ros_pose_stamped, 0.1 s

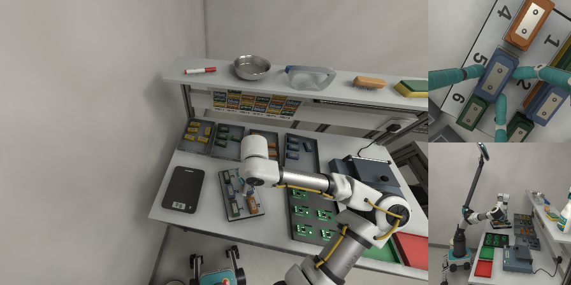R 495 -198 81, -7 -9 -99, -2 100 -9, 37, tips 0 -28 200, 19 13 198, -20 14 198. Base. Camera 313 -18 736, 56 -9 -82, -16 -99 0
pose: {position: {x: 0.4952, y: -0.1976, z: 0.0813}, orientation: {x: 0.006, y: -0.998, z: 0.043, w: 0.037}}
gripper: {position: 0.0371}
thumb: {thumb_x: 0.0000, thumb_y: -0.0275, thumb_z: 0.1995}
index: {index_x: 0.0191, index_y: 0.0130, index_z: 0.1977}
middle: {middle_x: -0.0201, middle_y: 0.0136, middle_z: 0.1984}
base: {forward: 0.0000, left: 0.0000, turn_left: 0.000}

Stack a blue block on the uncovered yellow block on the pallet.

pose: {position: {x: 0.4943, y: -0.1964, z: 0.0801}, orientation: {x: 0.004, y: -0.998, z: 0.040, w: 0.037}}
gripper: {position: 0.0227}
thumb: {thumb_x: 0.0000, thumb_y: -0.0206, thumb_z: 0.1975}
index: {index_x: 0.0177, index_y: 0.0086, index_z: 0.1968}
middle: {middle_x: -0.0171, middle_y: 0.0082, middle_z: 0.1978}
